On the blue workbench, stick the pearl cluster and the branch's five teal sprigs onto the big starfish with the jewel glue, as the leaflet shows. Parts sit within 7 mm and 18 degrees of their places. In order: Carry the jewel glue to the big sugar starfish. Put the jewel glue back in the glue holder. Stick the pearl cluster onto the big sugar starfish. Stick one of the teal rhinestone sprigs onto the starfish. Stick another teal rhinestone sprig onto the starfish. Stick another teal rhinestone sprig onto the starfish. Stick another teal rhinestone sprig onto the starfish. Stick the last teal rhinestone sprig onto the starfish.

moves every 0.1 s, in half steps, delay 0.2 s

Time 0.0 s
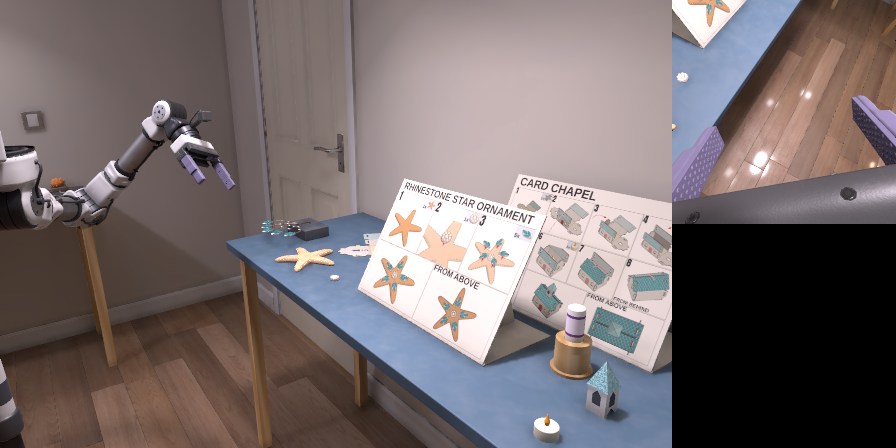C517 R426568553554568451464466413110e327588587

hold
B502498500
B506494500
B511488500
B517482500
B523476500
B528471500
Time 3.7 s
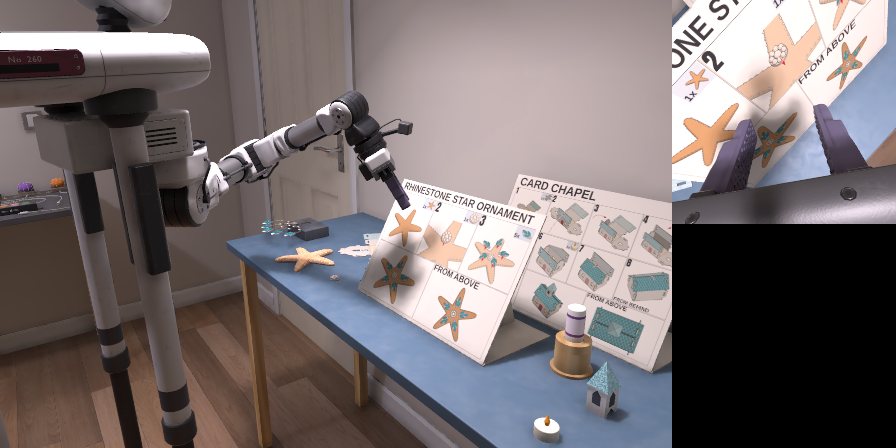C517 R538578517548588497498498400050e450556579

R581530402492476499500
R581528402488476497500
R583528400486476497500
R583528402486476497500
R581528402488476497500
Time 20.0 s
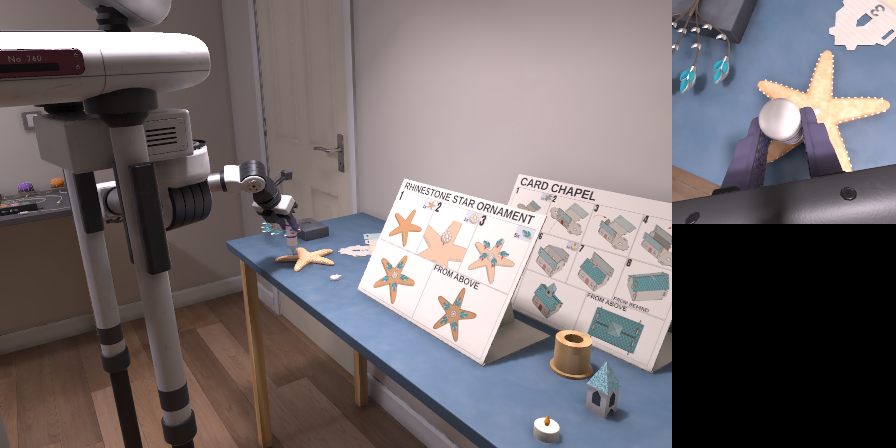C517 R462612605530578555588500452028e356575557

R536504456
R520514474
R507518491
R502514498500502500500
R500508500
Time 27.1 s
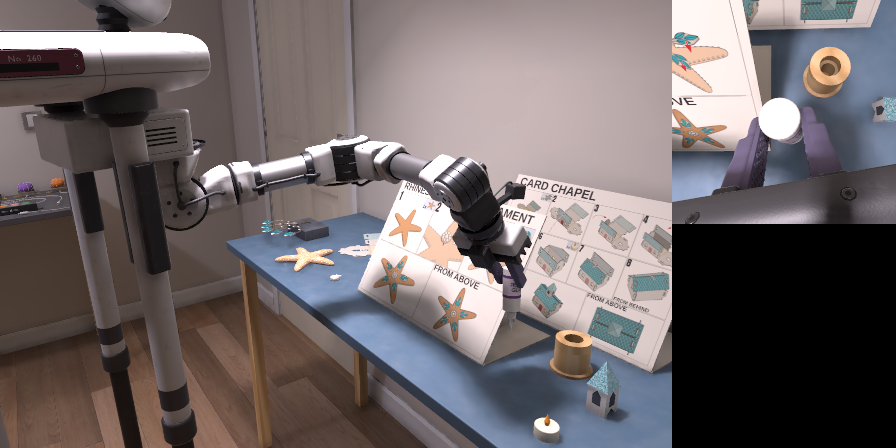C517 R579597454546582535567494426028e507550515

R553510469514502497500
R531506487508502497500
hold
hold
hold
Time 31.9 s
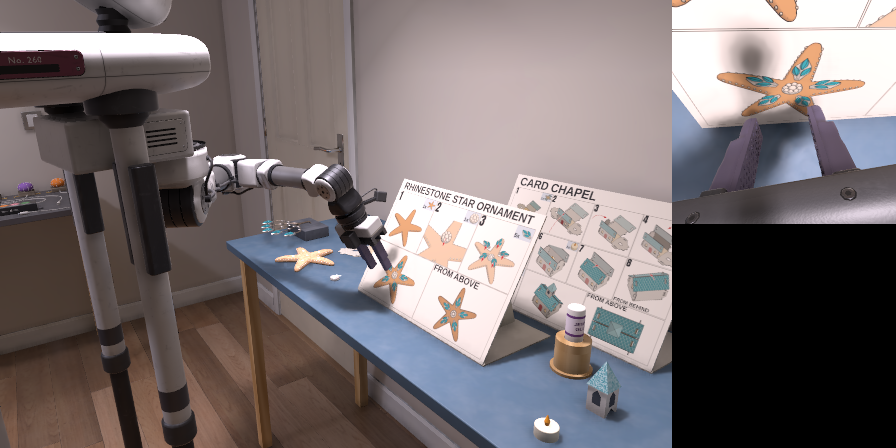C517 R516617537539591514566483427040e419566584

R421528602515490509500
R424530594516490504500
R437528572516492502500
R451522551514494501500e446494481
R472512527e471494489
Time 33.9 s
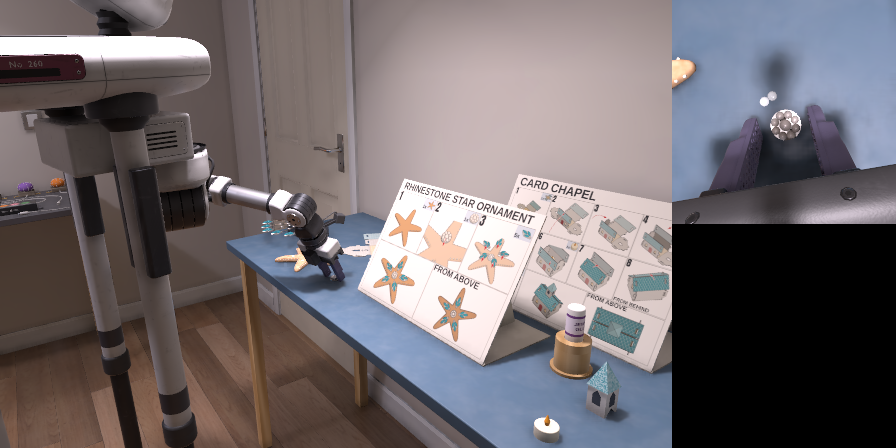C517 R492638571531589533573500432040e390570579

hold
hold
hold
hold
hold
hold
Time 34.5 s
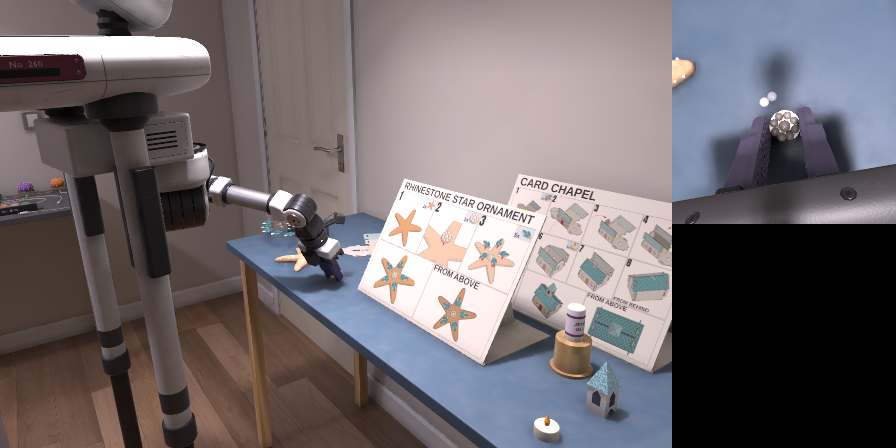C517 R492638571531589533573500432024e390570579

hold
R498480504500498500500
R491462515500496500500
R476460544502490498500
R461468576504482498500
R449476601504476498500
R444482610502474500500
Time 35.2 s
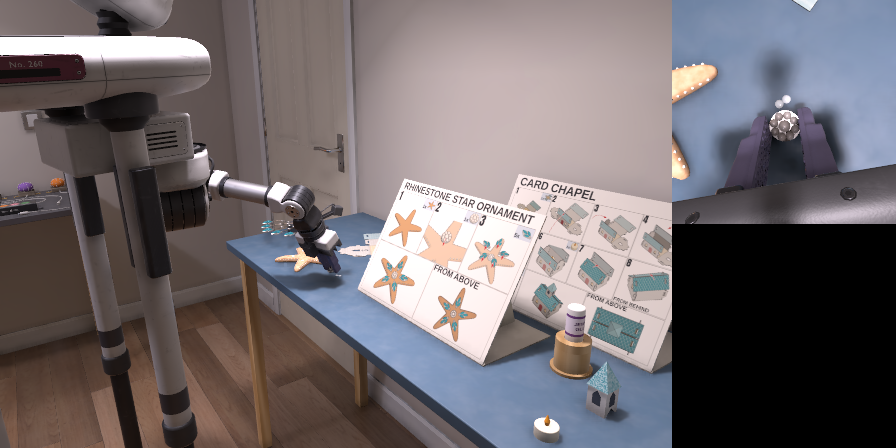C517 R488631579529588536578500438024e384566577

R444486606500474500500e456482478
R449488595500476500500e468482483
R457498574498482502500
R469508553498488502500
R485508528
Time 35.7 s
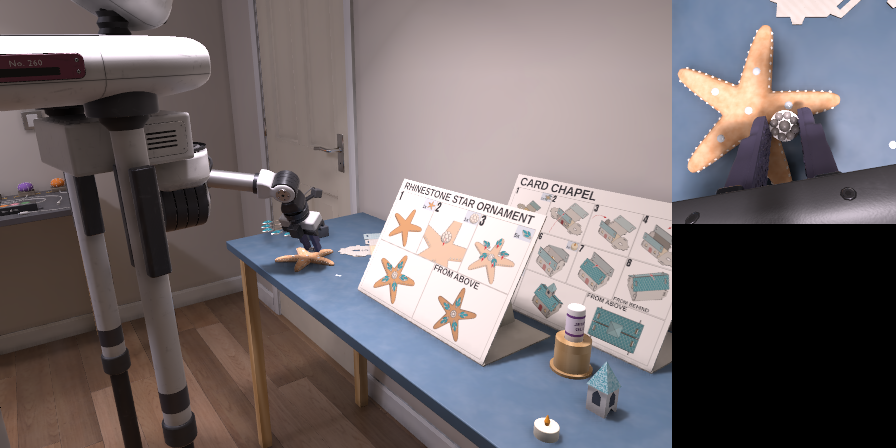C517 R475627603522588542589500455024e373562571

R495504511500498500500
hold
hold
R502512498
R502524496
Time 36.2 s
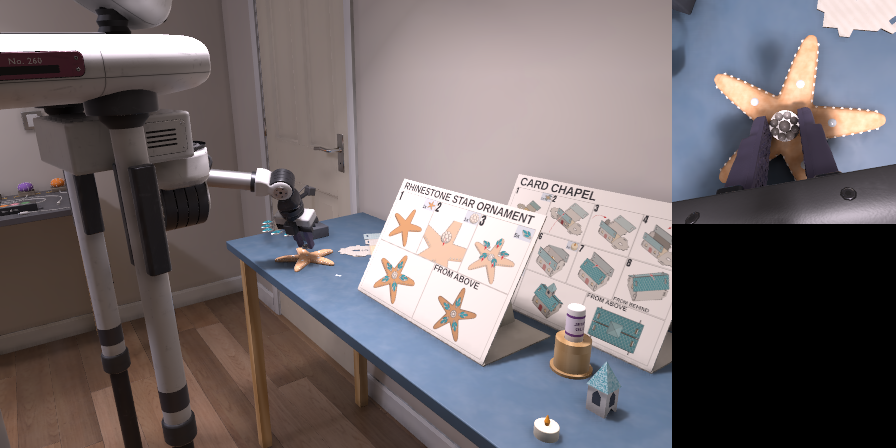C517 R472628608519589541591500458024e373562571

R502526498
R502522500
R500514500
R500508500500500500510
R500502500500500500509
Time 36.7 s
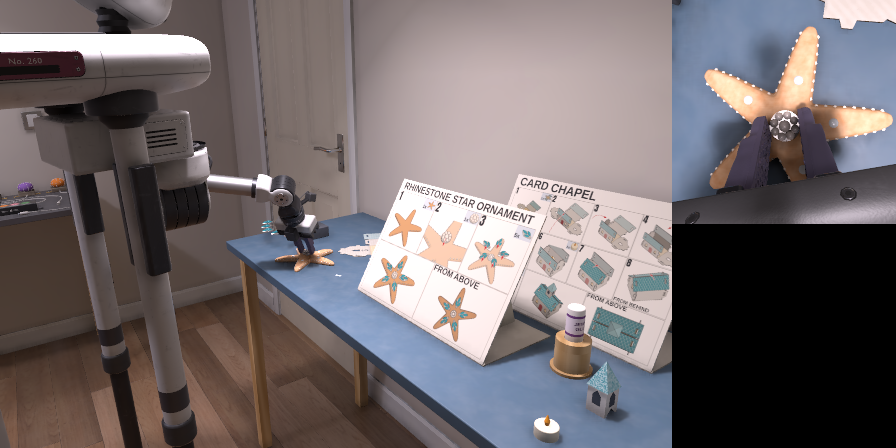C517 R472634608519589541591500458024e373566571

R500502500
hold
hold
hold
R497478506500500502500
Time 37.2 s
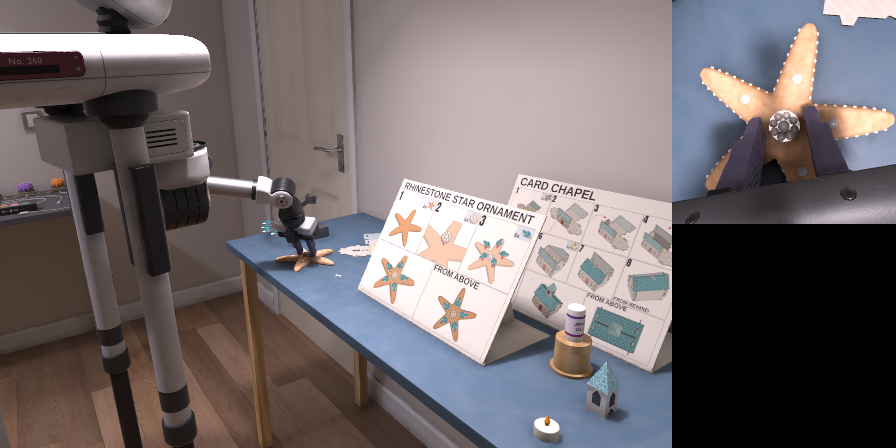C517 R472634608519589541591500458033e373566571

R492454517502502504500
R473442551507510507500
R454448585513518515500
R440460610516522521500
R437470618514526523497
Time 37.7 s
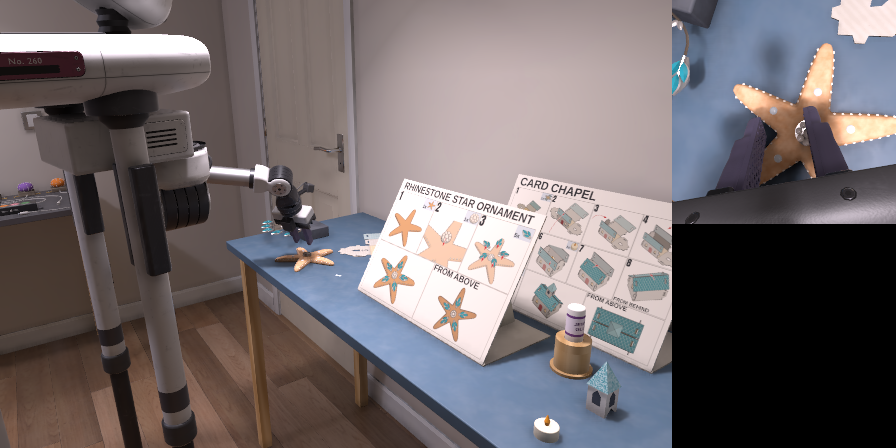C517 R465623620516588546586510450033e371557570

R435476621510528519500
R437474618507528515500
R437472616503530506500
R441472614496532496500
R442480610489532485500e505550508
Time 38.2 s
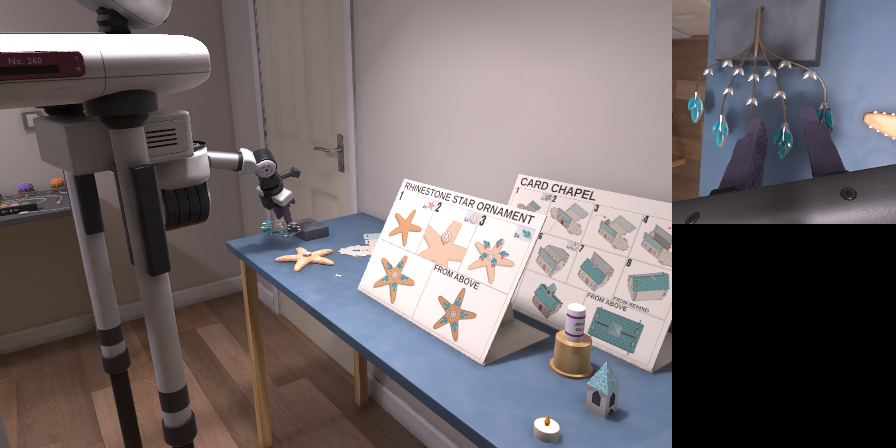C517 R448616651518587546569522431030e369551568

R447492599486532475500
R457504578485526473500
R469508555488518477500
R485510528493510487500
hold
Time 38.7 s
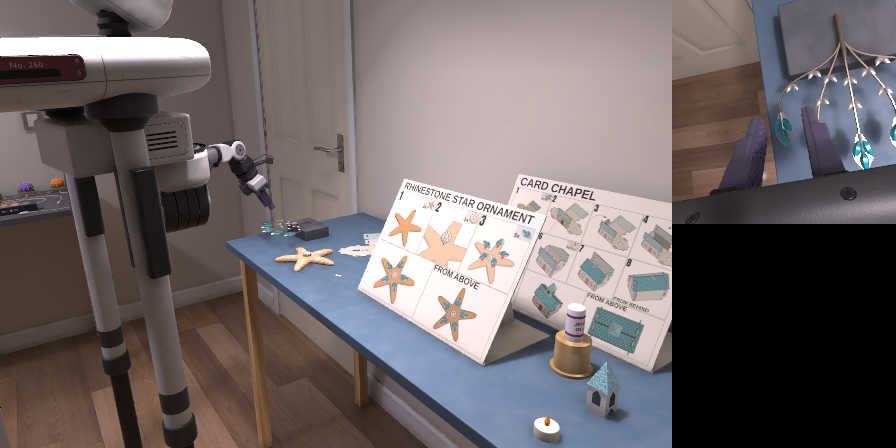C517 R438615671543585529554501416030e375565572

hold
hold
R500518496
R501536492
R501546494
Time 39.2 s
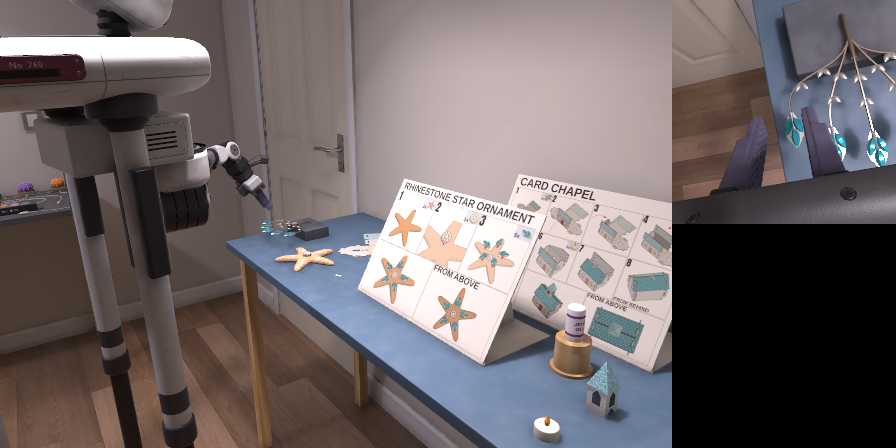C517 R437618671545585528553499415030e376567572

R500544498
R500534498
R500522498
R500510500
hold
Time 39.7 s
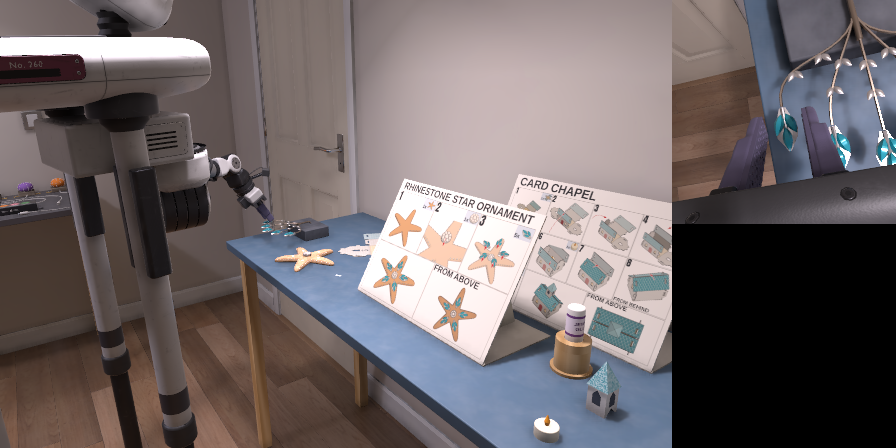C517 R437626671545585528553499415030e375572572

hold
R500500500500500500470
hold
hold
hold
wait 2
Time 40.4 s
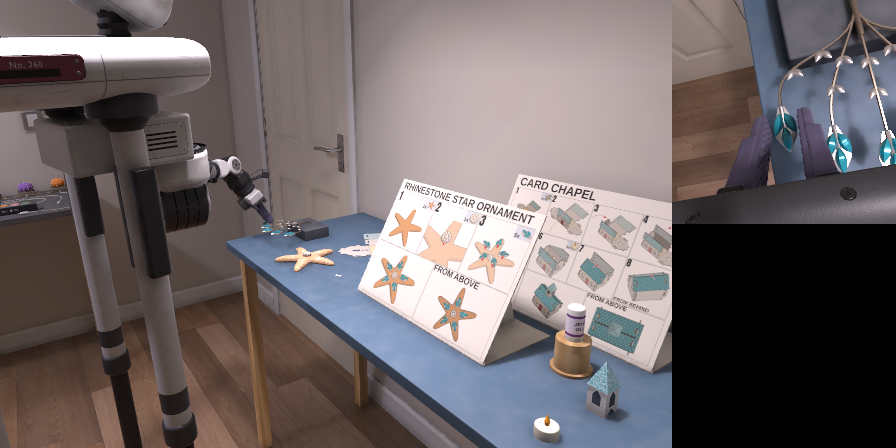C517 R437627671545585528553500415019e375573572

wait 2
R496500496
R491496495
R487480491
R491460489502498502500
R509460469507490513500
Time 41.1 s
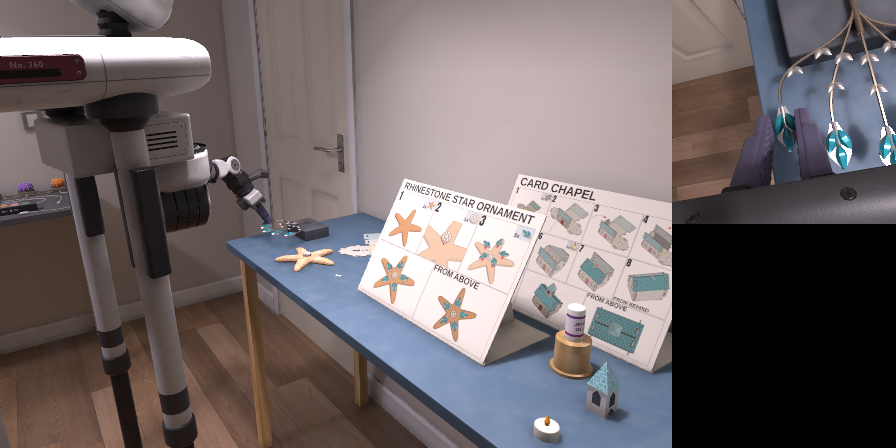C517 R436625670545585528553500415019e374572571

R529470441512478523500
R544484411514470523500
R550496395512466519500e480430482
R554508388505466510500
R556514386500464500500
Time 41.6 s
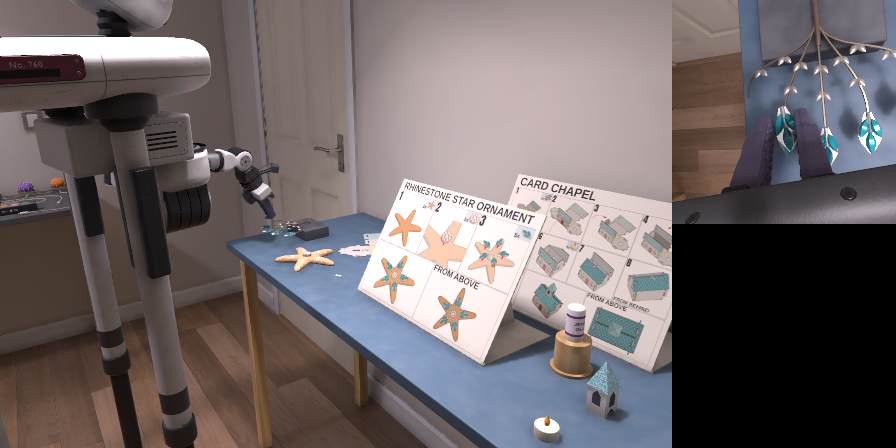C517 R443619653523587543567518428019e365555566

R555516382497466492500
R555514380495466488500
R553510380493466485500
R555510382492468483500
R552516389496470482500
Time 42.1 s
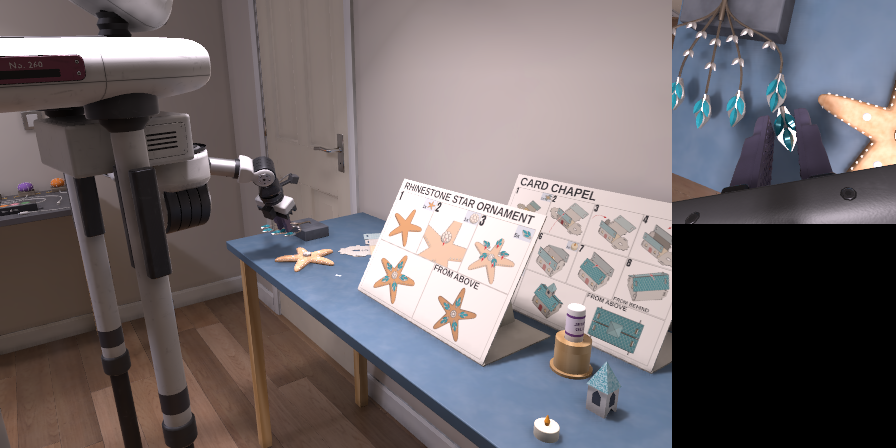C517 R457622622514587548587512452019e366553566

R547522399498472484500
R537526422501478488500
R527526447501486492500
R513518473502492496500
hold
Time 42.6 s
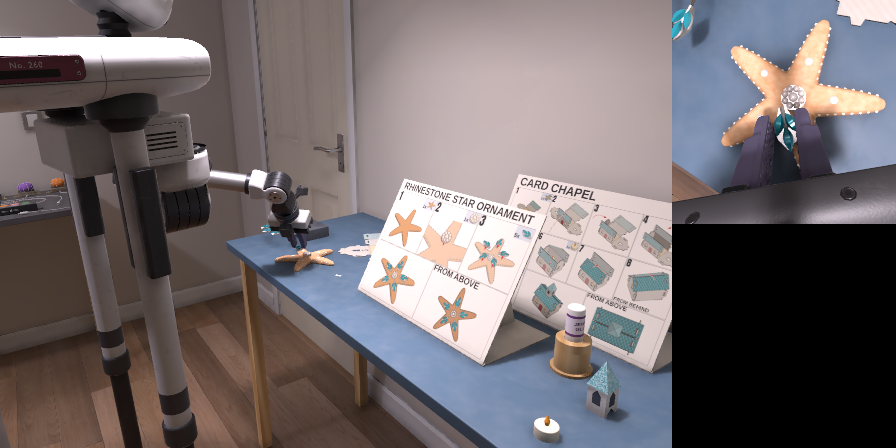C517 R468627600514585551596501472019e372562570

hold
hold
R498512502
R498524502500502500500
R498526500
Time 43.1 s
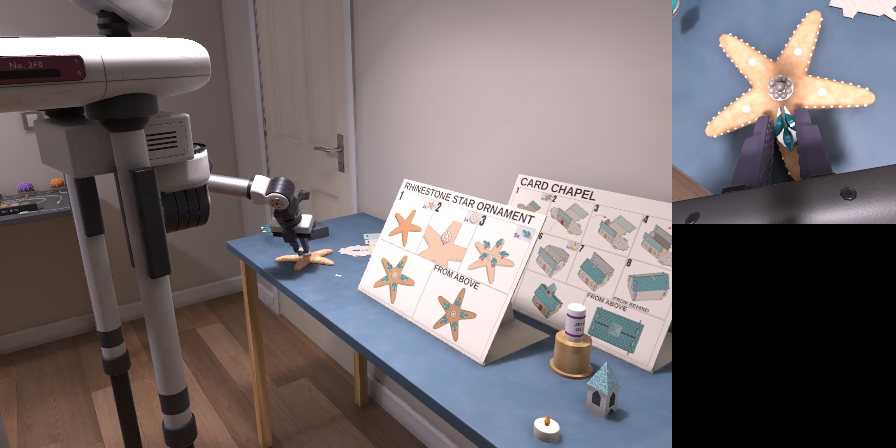C517 R469629598514585551596500474019e372563571

R498522500
R500516500
R502510500500500500511
hold
hold
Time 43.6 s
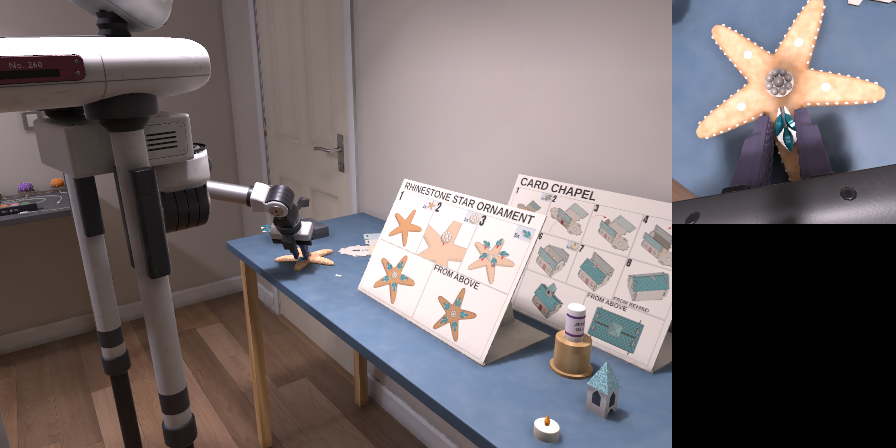C517 R469633599514584552596500473019e372566571

hold
hold
hold
hold
hold
hold
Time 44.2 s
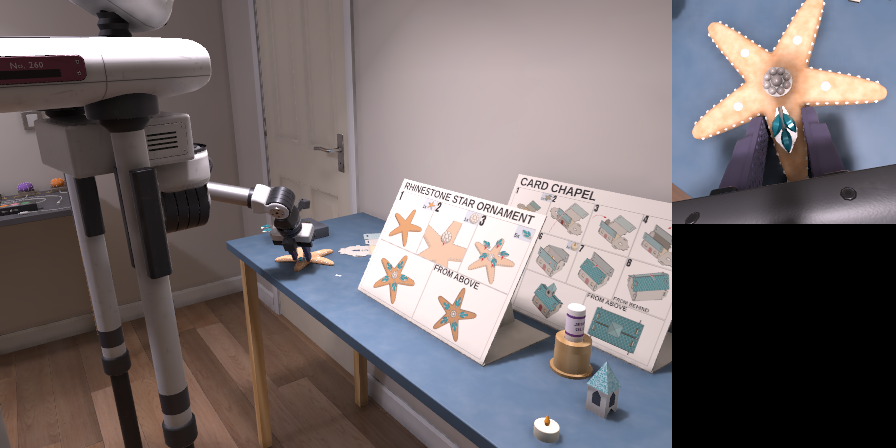C517 R469634599514585551596500473030e372567571

R496476504498502500500e494478497
R493454513498504502500
R478448544499514508500
R461456576497526514500
R448466603500532518500
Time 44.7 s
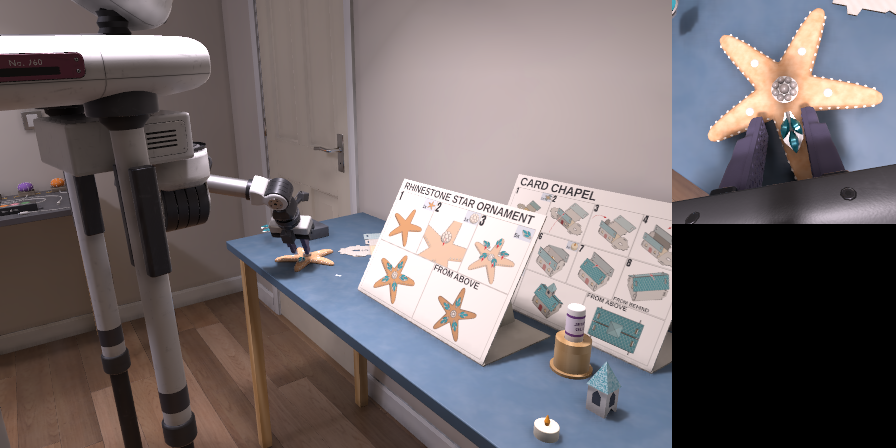C517 R467627602514586550595502468030e370560569

R442476612504534522500
R441482616506536522500
R443482616506538518500
R442480614503538510500
R444478610500538500500
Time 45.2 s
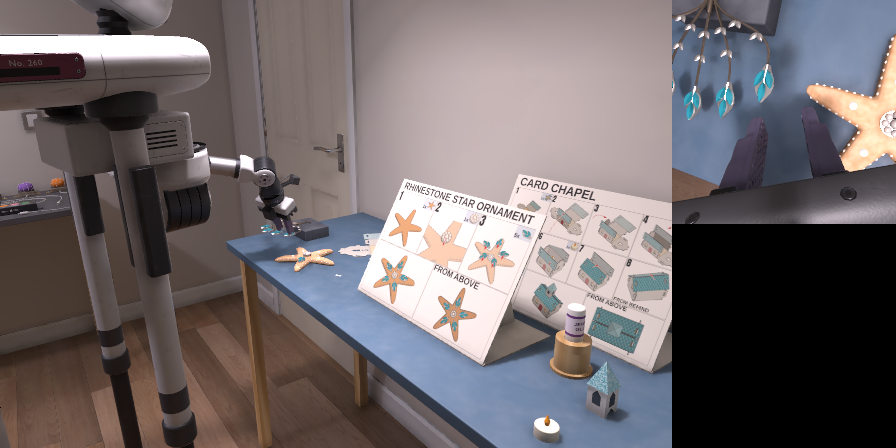C517 R452620631515587546579518441030e365549564

R448486603493538487500
R451498593488538477500
R459508574488530475500
R473514551490520481500
R486510525495512488500
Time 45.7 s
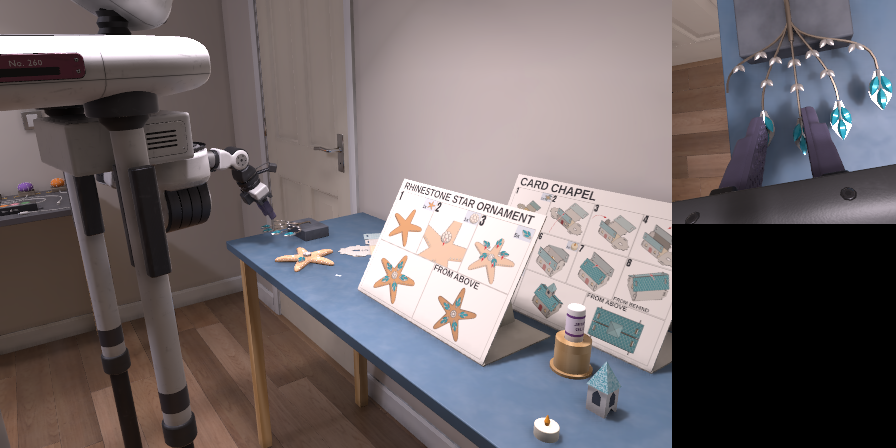C517 R439618656539586532557504418030e364560564

hold
hold
hold
R500514498
R500528498
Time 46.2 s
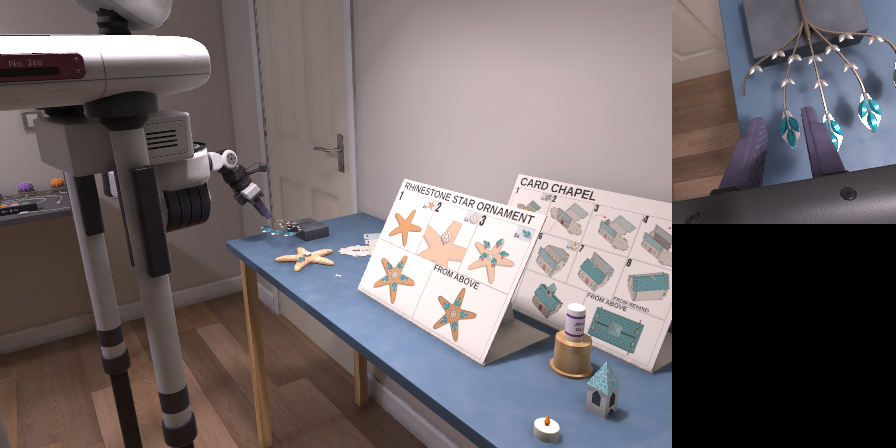C517 R437619659545585528553499415030e365565565

R500532498500498500500
R500528500
R500522500
R500516500
hold
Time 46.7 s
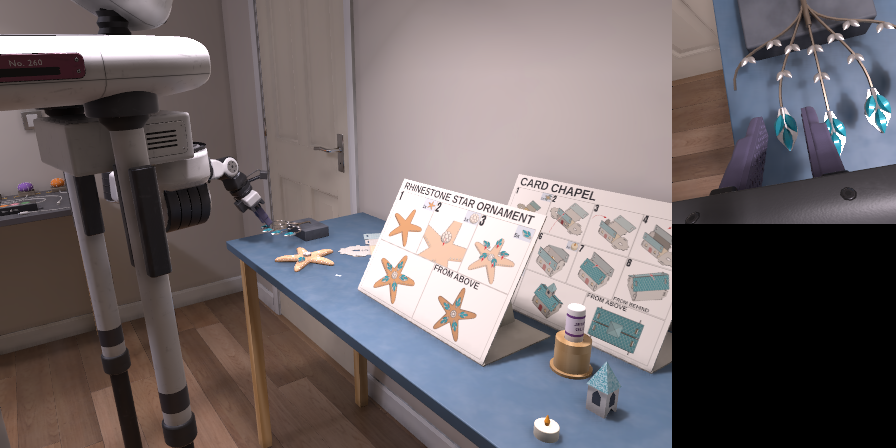C517 R437626659545585528553500415030e365568565

R500502500
R500500500500500500470
hold
hold
hold
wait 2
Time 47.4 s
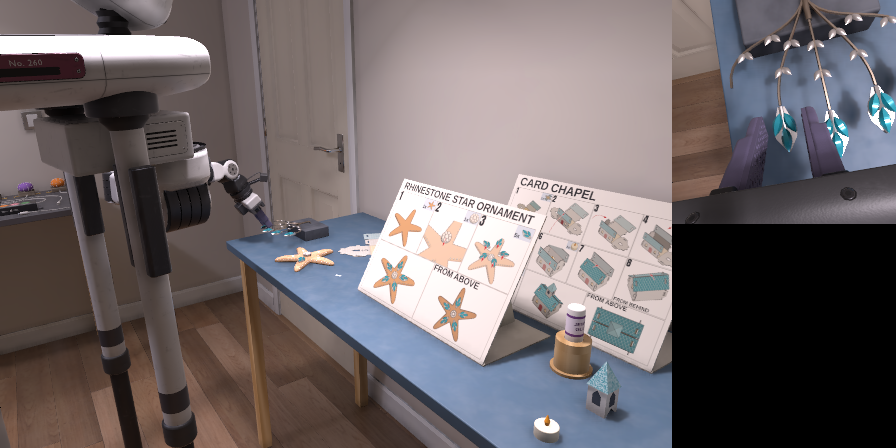C517 R437627659545585528553500415020e365569565

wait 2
R496500496
R491496495
R487480493
R493464491502500502500
R510464475509498515500
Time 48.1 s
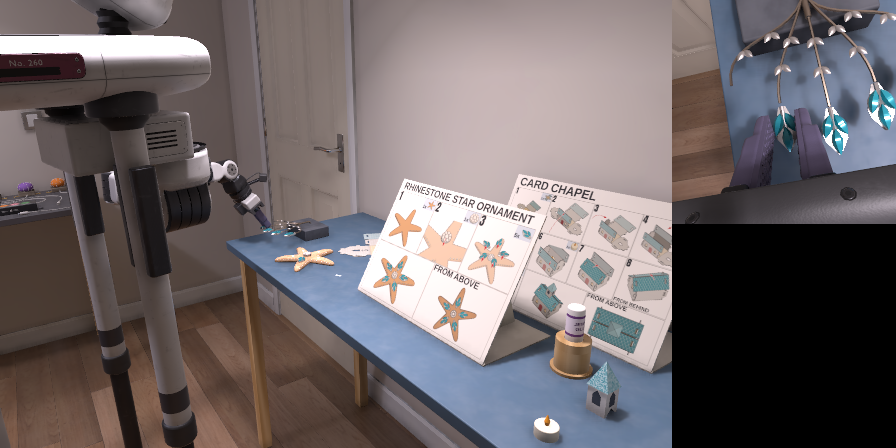C517 R436626658545585528553500415019e364568564

R528472455517496529500e491432493
R548484433524500538500
R558496416526506540500
R563506402519522532500
R562510396506536520500
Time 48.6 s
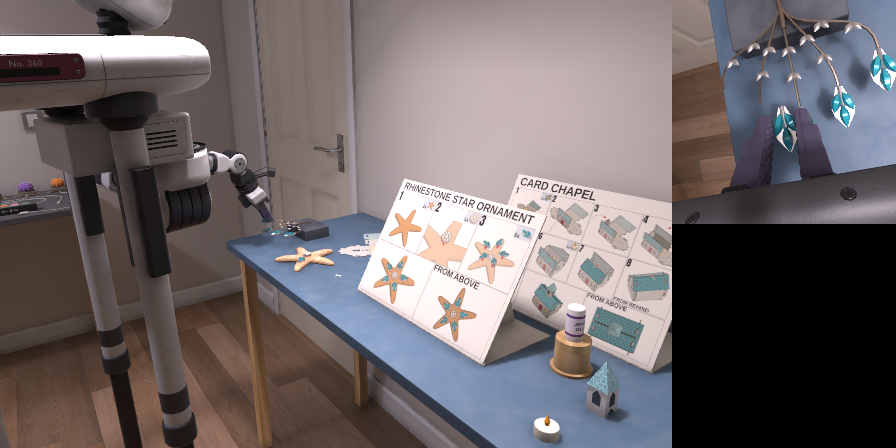C517 R442620647526588540552523417019e363550563

R560516390488544499500
R554520388474546482500
R543524400465542473500
R532526415465534471500
R524524435471526473500
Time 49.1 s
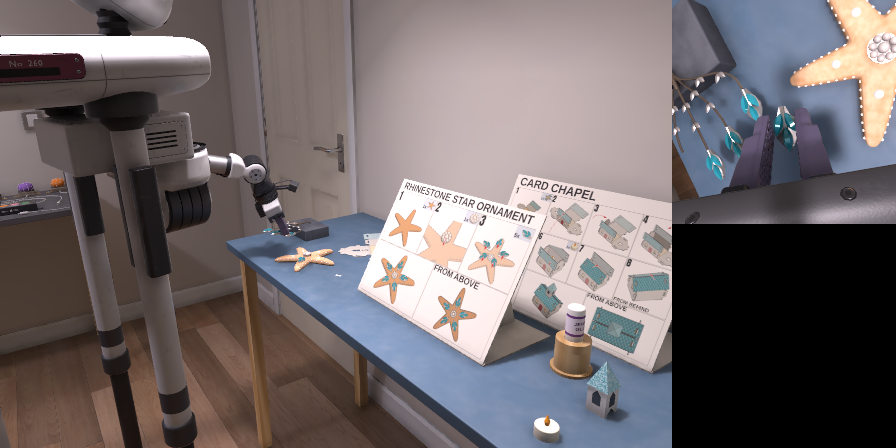C517 R458623619534590527520521404019e360552561

R514518456478518478500
R508510479487510487500
R501504494
R500500500
hold
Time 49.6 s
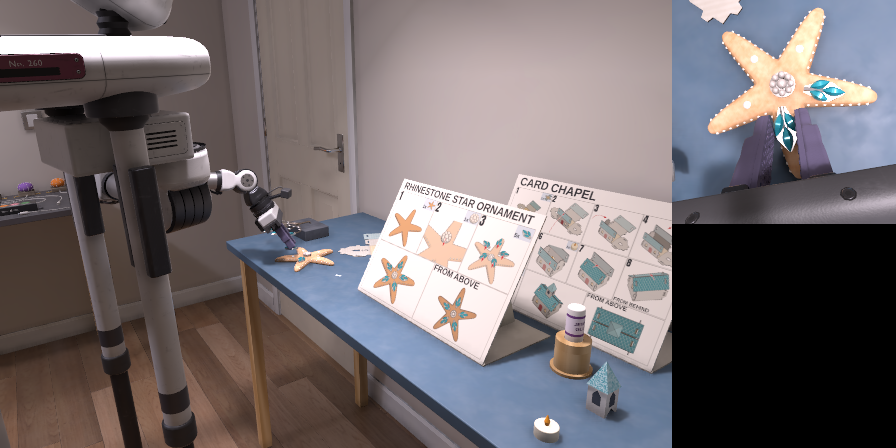C517 R462628607553585502504500400019e356564558

R500502500
R500514500
R502524500500502500500
R502526500
R500520500
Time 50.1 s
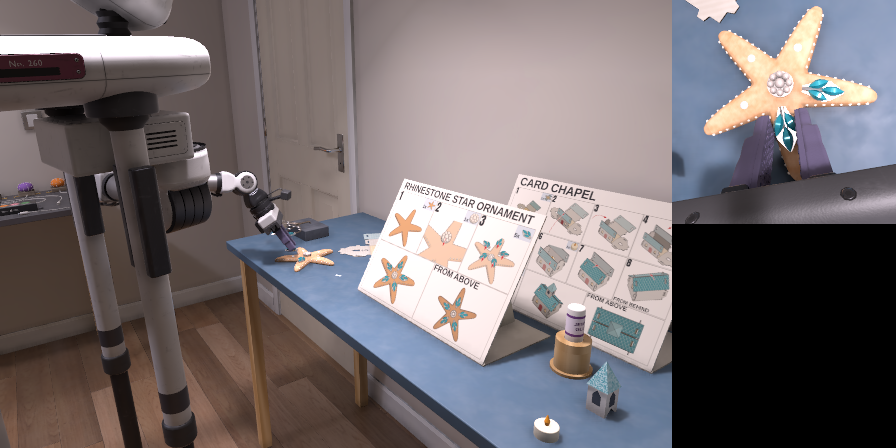C517 R462630606553585502504500400019e356566558

R500514500
R500510500500500500511
hold
hold
hold
hold
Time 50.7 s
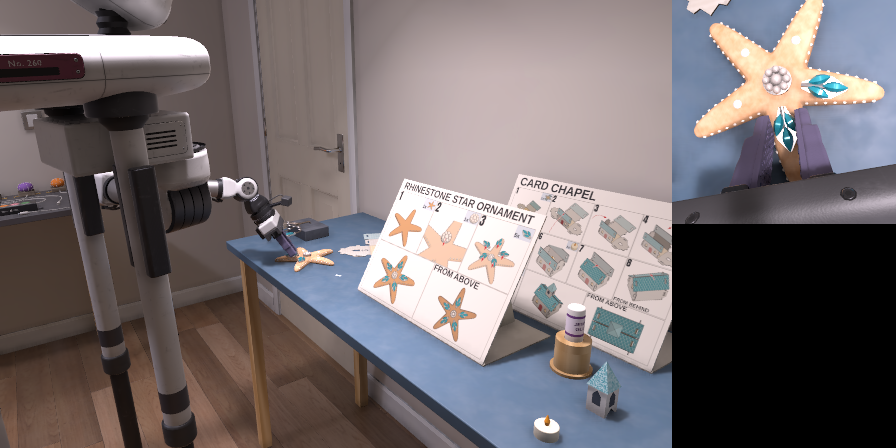C517 R462633606553585502504500400019e357567558

hold
hold
hold
hold
R502480502502498502500
R507460507507494507500
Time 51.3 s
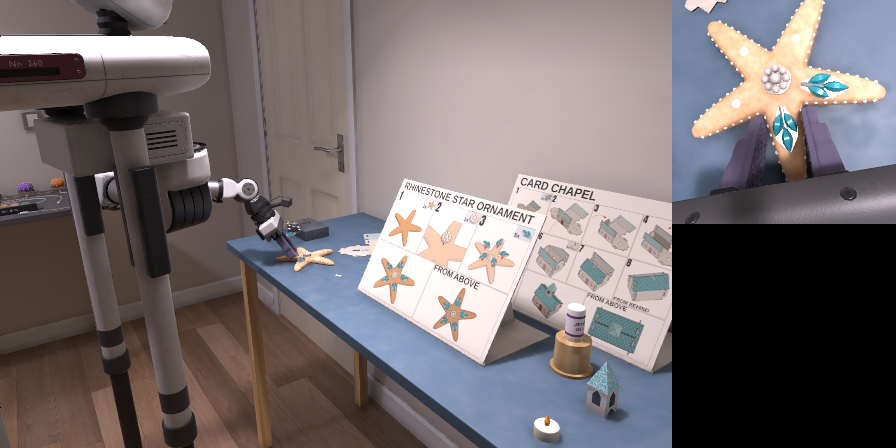C517 R463634606553585502504500400030e357568558

R516456525520480518500
R524462546533464527500e552400537
R521464568535450527500e566414542
R508462588526444518500e562444536
R481468596502448498500e526484516
